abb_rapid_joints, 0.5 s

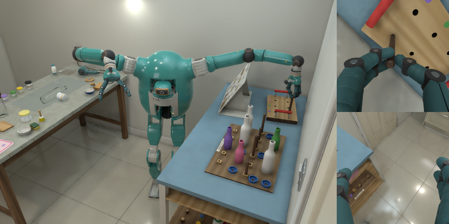R joints 115 88 -74 119 -95 60 -46, 532 -201 349, 72 27 -65, 35 -94 0, 126, tips 0 -75 146, 12 74 147, -12 74 147. L joints 113 129 -114 49 -77 88 148, 98 833 166, 0 7 -100, -88 -47 -3, 2, tips 0 10 145, 12 -6 146, -12 -12 146. Torso joints 465. Base. Camera 1812 219 1037, -85 -9 -51, -10 99 -1
T_ROB_R: MoveAbsJ [115.3,88.4,-73.9,119.0,-94.8,59.7,-45.6], vmax, fine, tool0;
T_ROB_R: g_MoveTo 126.1;
T_ROB_R: Set_thumb [0.0,-75.0,145.6];
T_ROB_R: Set_index [11.5,73.7,146.7];
T_ROB_R: Set_middle [-11.5,73.7,146.7];
T_ROB_L: MoveAbsJ [112.7,128.8,-114.3,48.5,-76.8,87.8,148.2], vmax, fine, tool0;
T_ROB_L: g_MoveTo 2.4;
T_ROB_L: Set_thumb [0.0,10.5,144.9];
T_ROB_L: Set_index [11.5,-6.2,146.4];
T_ROB_L: Set_middle [-11.5,-11.8,146.2];
Set_torso [465.2];
Set_base [0.0,0.0,0.0];

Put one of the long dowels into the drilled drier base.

T_ROB_R: Set_thumb [0.0,-74.9,145.6];
T_ROB_R: Set_index [11.5,73.6,146.8];
T_ROB_R: Set_middle [-11.5,73.6,146.8];
T_ROB_L: MoveAbsJ [113.2,129.0,-116.1,49.1,-76.1,86.5,148.3], vmax, fine, tool0;
T_ROB_L: g_MoveTo 0.0;
T_ROB_L: Set_thumb [0.0,7.4,144.1];
T_ROB_L: Set_index [11.5,-5.4,146.0];
T_ROB_L: Set_middle [-11.5,-5.9,143.7];
Set_base [0.1,-0.1,0.0];
